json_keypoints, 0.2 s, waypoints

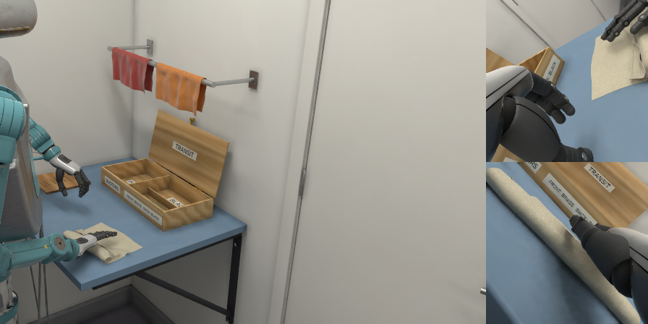R 293 12 774, 35 22 -91, 77 49 41, 30, tips 55 104 75, 27 144 97, 5 154 102. L 298 283 888, 11 -9 -99, -77 62 -14, 44, tips 15 -17 124, 21 -76 126, 4 -77 125. Base. Camera -52 -1382 1675, 49 80 -36, 87 -49 9
{"right": {"points": [251.6, -14.6, 883.8, 273.9, -0.3, 764.1, 312.2, 24.2, 784.6], "thumb": [55.3, 103.7, 74.5], "index": [26.9, 143.5, 96.8], "middle": [4.6, 153.5, 101.5]}, "left": {"points": [284.2, 293.7, 1006.5, 272.8, 303.1, 883.2, 322.3, 263.2, 892.3], "thumb": [14.9, -17.3, 124.4], "index": [21.0, -76.5, 125.6], "middle": [3.9, -76.6, 125.3]}, "base": [0.0, 0.0, 0.000]}

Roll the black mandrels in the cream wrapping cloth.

{"right": {"points": [251.7, -15.8, 879.6, 274.0, -0.3, 760.1, 312.2, 24.4, 780.9], "thumb": [55.0, 103.2, 74.6], "index": [26.6, 143.6, 96.3], "middle": [4.8, 153.0, 101.4]}, "left": {"points": [284.2, 293.4, 1006.5, 272.6, 302.9, 883.2, 322.5, 262.7, 892.3], "thumb": [14.9, -17.3, 124.7], "index": [20.9, -76.9, 125.6], "middle": [4.0, -77.0, 125.1]}, "base": [0.0, 0.0, -0.001]}
